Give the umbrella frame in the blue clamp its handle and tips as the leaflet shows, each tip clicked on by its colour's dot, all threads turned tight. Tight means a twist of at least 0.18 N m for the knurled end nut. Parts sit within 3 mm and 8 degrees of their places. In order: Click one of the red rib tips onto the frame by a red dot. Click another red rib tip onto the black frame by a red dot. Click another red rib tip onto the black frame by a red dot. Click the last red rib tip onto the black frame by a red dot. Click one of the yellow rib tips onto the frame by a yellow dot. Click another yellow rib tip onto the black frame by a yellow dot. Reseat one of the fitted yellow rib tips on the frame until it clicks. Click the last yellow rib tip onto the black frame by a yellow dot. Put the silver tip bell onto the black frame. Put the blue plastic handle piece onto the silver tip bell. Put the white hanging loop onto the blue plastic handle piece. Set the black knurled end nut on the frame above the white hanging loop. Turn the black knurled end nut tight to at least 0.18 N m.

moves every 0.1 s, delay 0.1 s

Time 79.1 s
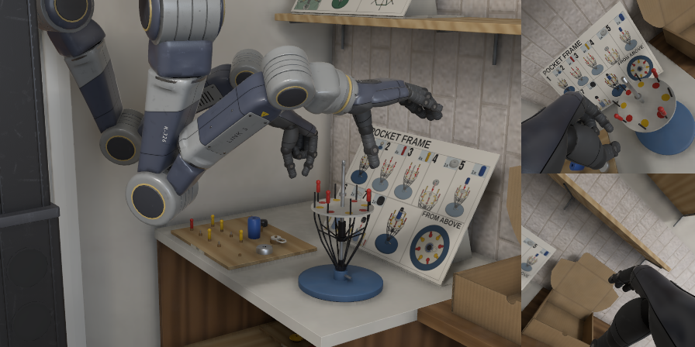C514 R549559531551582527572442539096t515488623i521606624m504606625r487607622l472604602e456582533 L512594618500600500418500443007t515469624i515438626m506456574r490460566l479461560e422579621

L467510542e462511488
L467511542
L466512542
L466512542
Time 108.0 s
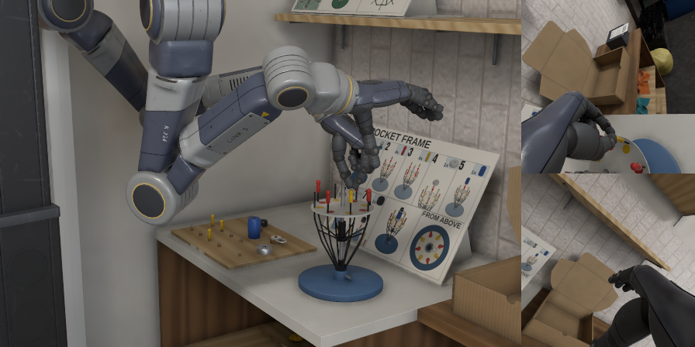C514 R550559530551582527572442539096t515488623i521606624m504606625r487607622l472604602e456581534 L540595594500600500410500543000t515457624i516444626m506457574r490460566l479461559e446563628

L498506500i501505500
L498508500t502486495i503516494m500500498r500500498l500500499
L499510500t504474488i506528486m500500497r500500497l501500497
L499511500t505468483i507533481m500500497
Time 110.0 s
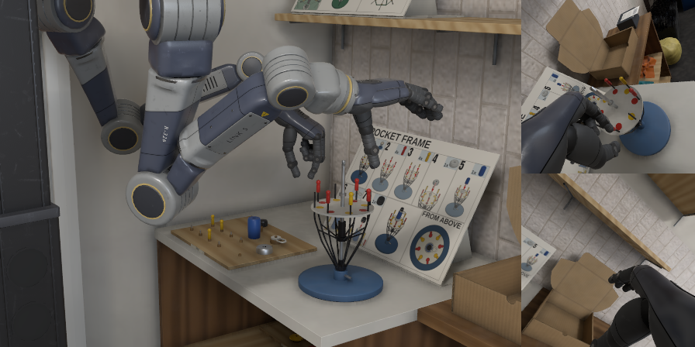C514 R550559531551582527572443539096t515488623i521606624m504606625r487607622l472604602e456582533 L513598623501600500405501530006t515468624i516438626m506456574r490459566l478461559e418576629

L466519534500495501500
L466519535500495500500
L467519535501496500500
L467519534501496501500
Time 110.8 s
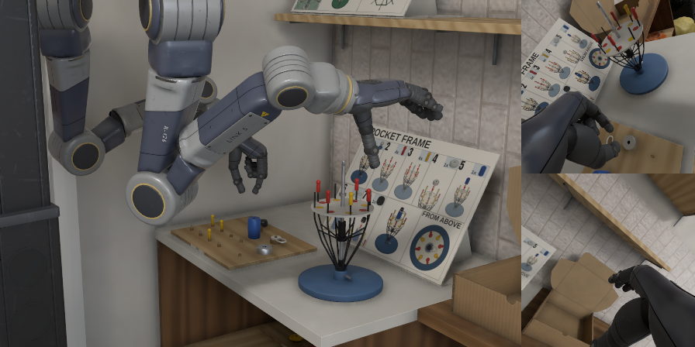C514 R549559531551582527572442539096t515488623i521606624m504606625r487607622l472604602e456582534 L486614652501600500402501518006t515468624i516438626m506456574r490459566l478460559e401583615

L467519534501496501500
L468521533501496501500
L470523531500496500500
L477529524500496500500
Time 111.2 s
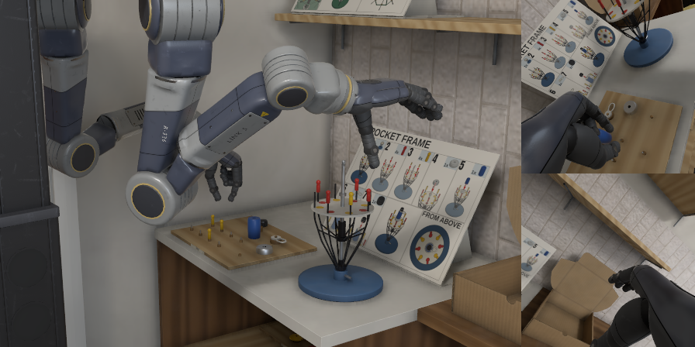C514 R549559531551582527572442539096t515488623i521606624m504606625r487607622l472604602e456582534 L471624668500600500401500510006t515468624i516438626m506456574r490459566l478460559e399583614

L484534516
L492530507501498500500
L497522502
L499511499
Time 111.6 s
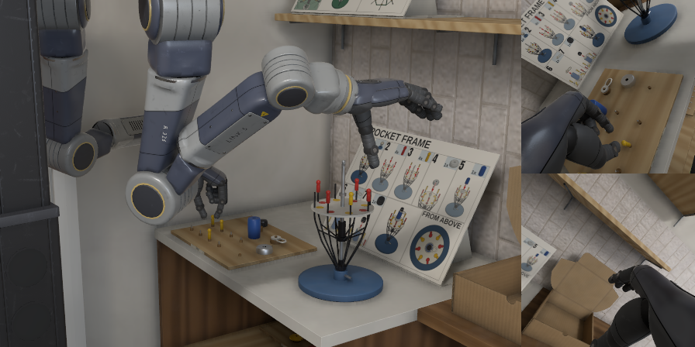C514 R549559531551582527572442539096t515488623i521606624m504606625r487607622l472604602e456582534 L467637673501600500400501507006t515469624i516438626m506456574r490459566l478460559e399583614

hold
hold
hold
L499506499
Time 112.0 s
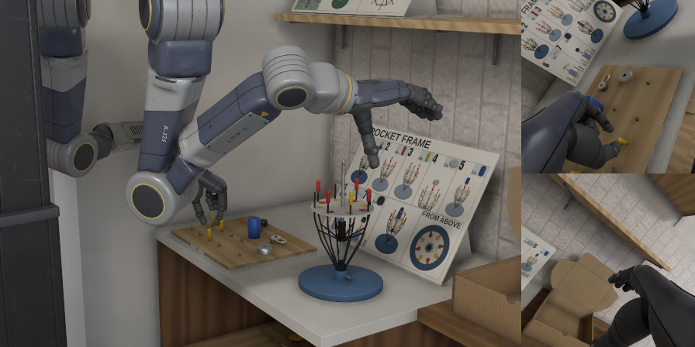C514 R549559531551582527572442539096t515488623i521606624m504606625r487607622l472604602e456582534 L467638673500600500400500507006t515469624i516438626m506456574r490459566l478460559e399583614

L498513499
L498515499
L499513499t500496500i500506500
L499508500t500495500i501507500
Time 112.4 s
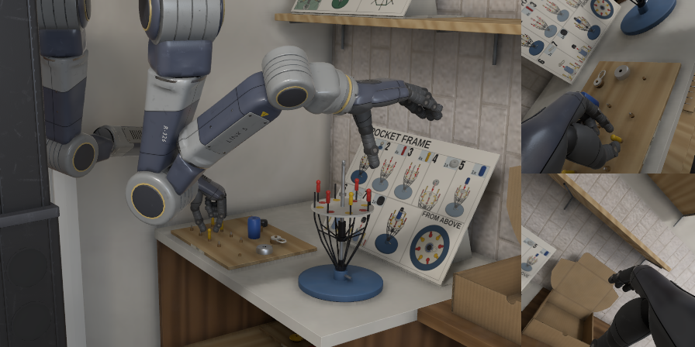C514 R549559531551582527572442539096t515488623i521606624m504606625r487607622l472604602e456582534 L466644673500600500400500507005t515468624i516439626m506456574r490459566l478460559e399583614

L499503500t500495500i501507500
Lt500495500i501507499
L500500499t500498499i500505498
Lt501492497i502509496m500500498r500500499l501500499
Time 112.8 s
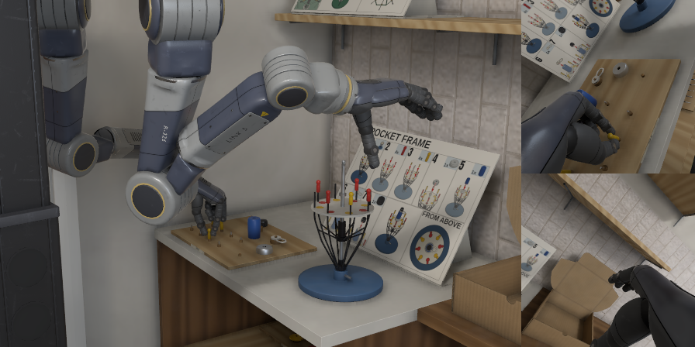C514 R549559531551582527572442539096t515488623i521606624m504606625r487607622l472604602e456582534 L466645673500600500400500507000t515465625i516445626m506456574r490459566l478460559e399583614

Lt501487495i502514494m500500497r500500497l501500497
L499498499t502485495i503514495m500500497
L499491499m500500497r500500497
L500482499m500500497r500500497l500500498
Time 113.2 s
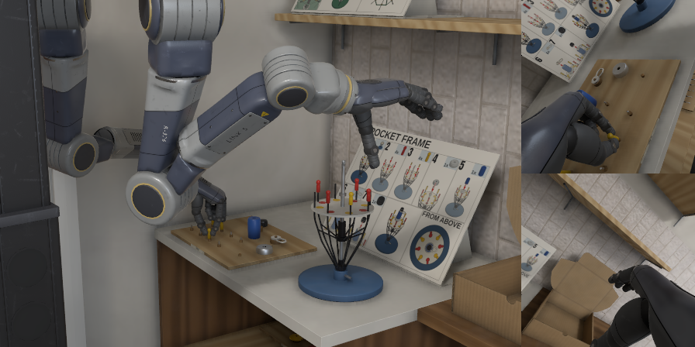C514 R549559531551582527572442539096t515488623i521606624m504606625r487607622l472604602e456582534 L466642673501600500400501507000t515463624i518446626m506456570r490459562l479460557e399583614

L502469497500501501500i501515494m500500497l500500498e496499503
L507459494500502501500m500500497r500500497l500500498
L518460486500504500500m500500497r500500497l500499498
L530467477499505500500
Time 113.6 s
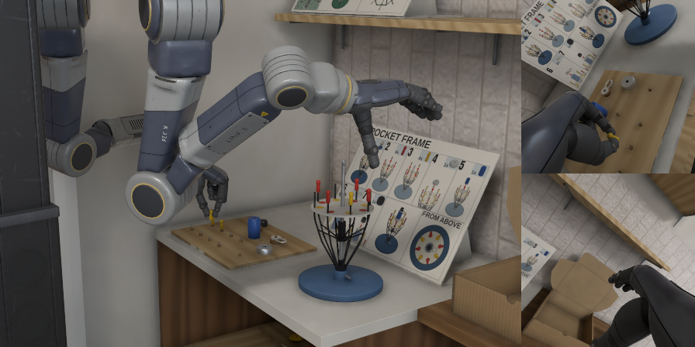C514 R549559531551582527572442539096t515488623i521606624m504606625r487607622l472604602e456582534 L470628670500600500401500510000t515463624i516446626m506456567r490460559l479460554e398583615

L536473473499505500500m500500497r500499497l500499498
L538476472500504500500
L538478471500504500500
L538478471500505499500m500499498r499499499l500499499
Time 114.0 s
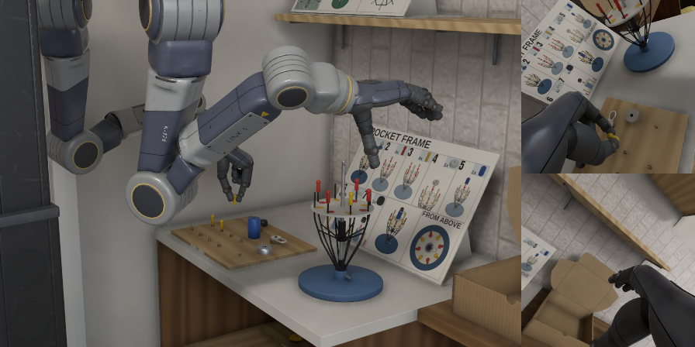C514 R550559531551582527572442539096t515488623i521606624m504606625r487607622l472604602e456582534 L486618658499600500401499517000t515463624i516446626m506456564r491459557l478459552e402581620

L538477471500505499500
L538477472500504499500
L538477472500504500500
L538478471500505500500
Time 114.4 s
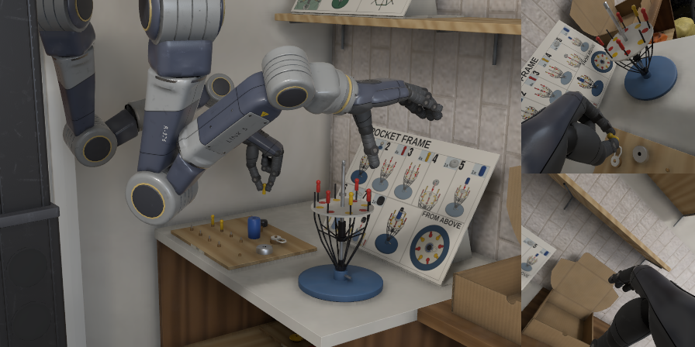C514 R549559531551582527572442539096t515488623i521606624m504606625r487607622l472604602e456582534 L503608646499600500403499524000t515463624i516446626m506455563r490458556l478458551e410578628

L538478471500505499500e528485522
L538477472500505499500
L538477472500504499500
L538478471500504499500
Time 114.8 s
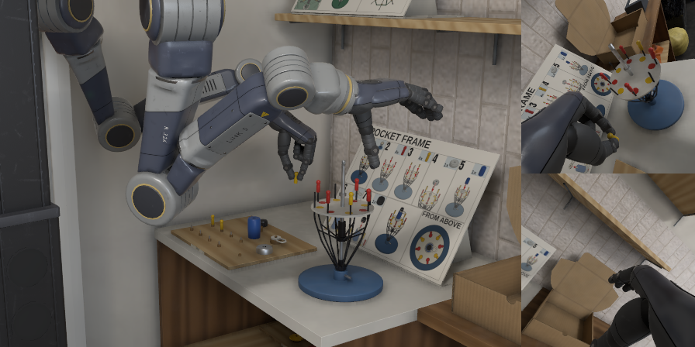C514 R550559531551582527572442539096t515488623i521606624m504606625r487607622l472604602e456582533 L520598634500600501405500531000t515463624i516446626m506455563r490458556l478458551e424571636

L539480471499505500500
L539482470499505500500
L540487470500504499500
L540493470500504499500
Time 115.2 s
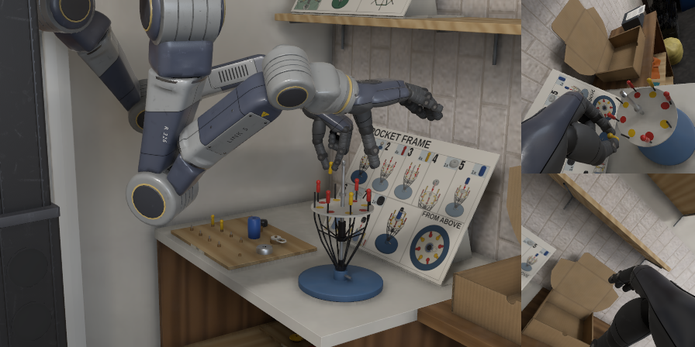C514 R550559531551582527572442539096t515488623i521606624m504606625r487607622l472604602e456582533 L540591619499600500408499538000t515463624i516446626m506455563r490458556l478458551e441561637

L539498471500505499500
L535503474500504499500
L521510484500502499500
L506515495
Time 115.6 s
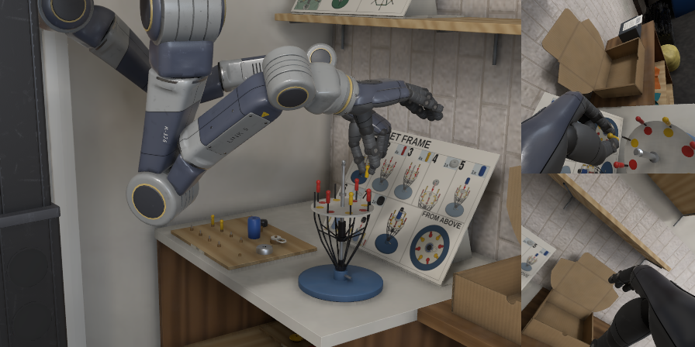C514 R550560530551582527572442539096t515488623i521606624m504606625r487607622l472604602e456582534 L553593610499600500410499543000t515463624i516446626m506455563r490458556l478458551e454554631

L498511501
hold
hold
hold
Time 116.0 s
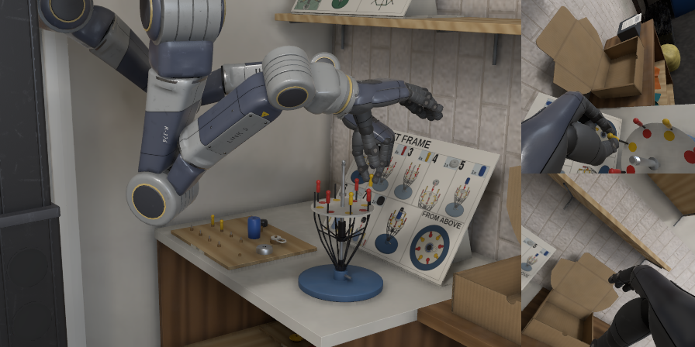C514 R549559531551582527572442539096t515488623i521606624m504606625r487607622l472604602e456582533 L552595610500600500409500543000t515463624i516446626m506455563r490458556l478458551e454555630

L499500500
hold
L499501500
L499503499
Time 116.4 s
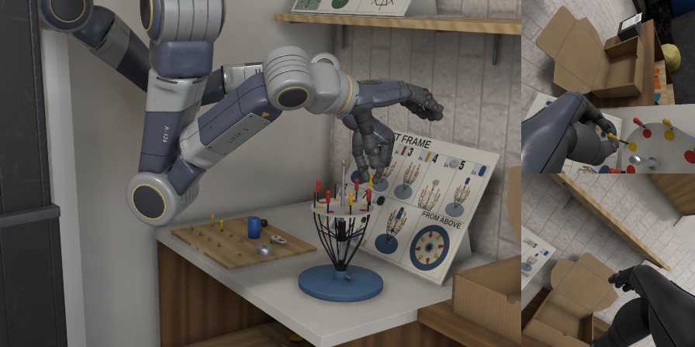C514 R550559530551582527572442539096t515488623i521606624m504606625r487607622l472604602e456582533 L553596610500600500409500543000t515463624i516446626m506455563r490458556l478458551e454555630

L499504499
L499504499
L499505500
L498505500
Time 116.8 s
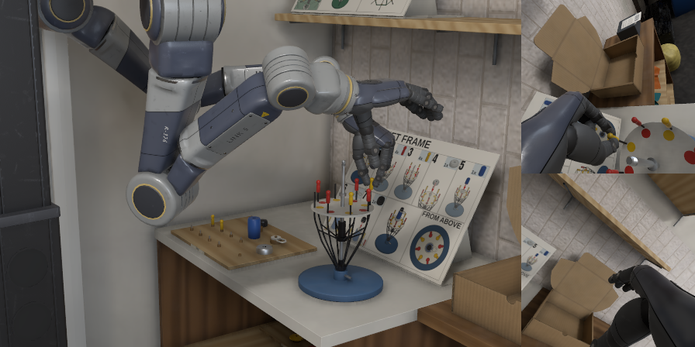C514 R550559530551582527572442539096t515488623i521606624m504606625r487607622l472604602e456582533 L553598610500600500409500542000t515463624i516446626m506455563r490458556l478458551e454555629

L498504500
hold
hold
hold
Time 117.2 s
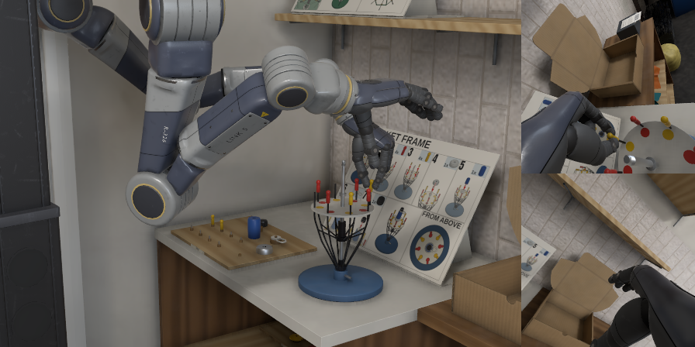C514 R549559530551582527572442539096t515488623i521606624m504606625r487607622l472604602e456582533 L553598610500600500409500542000t515463624i516446626m506455563r490458556l478458551e453556629

L498503500
hold
L498505500
L498506500
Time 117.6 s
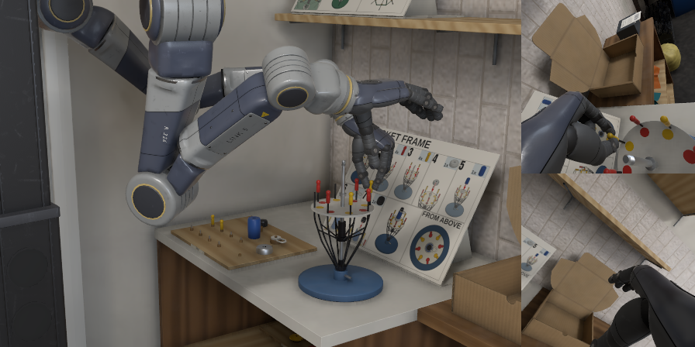C514 R550559530551582527572442539096t515488623i521606624m504606625r487607622l472604602e456582533 L553599610500600500409500542000t515463624i516446626m506455563r490458556l478458551e453556629

hold
L498505500
hold
hold
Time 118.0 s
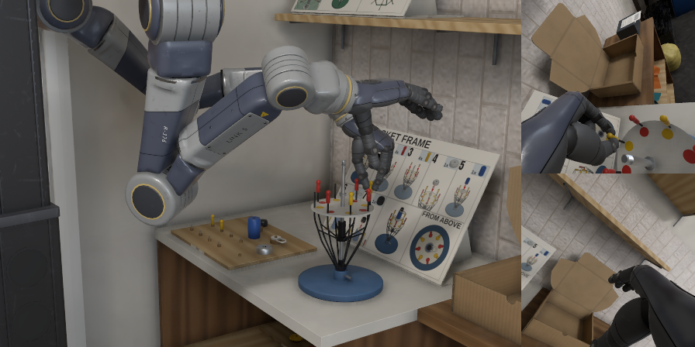C514 R549559530551582527572442539096t515488623i521606624m504606625r487607622l472604602e456582533 L553599610501600500409501542000t515463624i516446626m506455563r490458556l478458551e453556629

L498504500t503490497i502510496r500499500
L498503500t501497499i501503499
L498502500t500501500i500499500r500501500
L498500500t499502500i499498500r500501500
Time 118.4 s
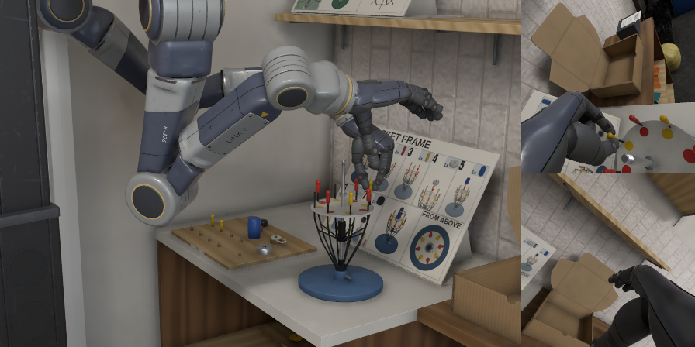C514 R550559531551582527572442539096t515488623i521606624m504606625r487607622l472604602e456582533 L553599610500600500409500542000t515464624i517445626m506455563r490458556l478458551e453556629

L498495500t500503500i499497500e501496504
L498489500t501494499i501506498m500501511r500501510l501503508
L498485500t502481493i504520492m500502509r500501507l501502506
L498485500t504469487i506531485m500501504r500500503l501501503
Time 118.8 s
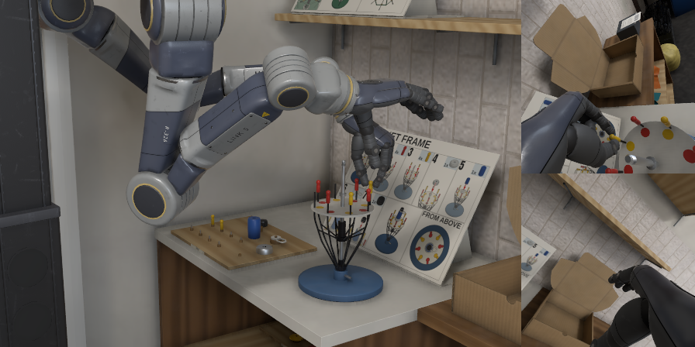C514 R550559531551582527572442539096t515488623i521606624m504606625r487607622l472604602e456582534 L552595610500600500409500543000t515459622i518452623m506457572r490460563l479461557e453555631

Lt504469485i506530483m500500497r500500497l500500498
Lt504475488i504524486r500500497l500500498
L499502500t507475487i505524485m500500497r500500497l500499498
L499502500t505501503i499496503m500500506r500500505l500500504
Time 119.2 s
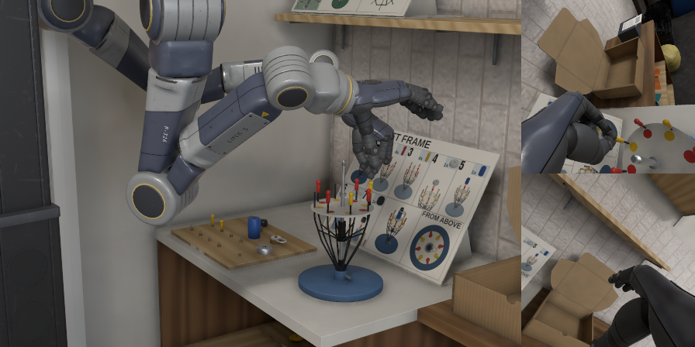C514 R550559530551582527572442539096t515488623i521606624m504606625r487607622l472604602e456582534 L552594610500600500409500542000t509457621i518454623m506457568r490459560l479460555e454554631

L499503500
L499504500t506499502
L499506500t505488496i501511496m500500501r500500501l501500501
L498508500t505486495i502513495m500500497r500500498l501500498
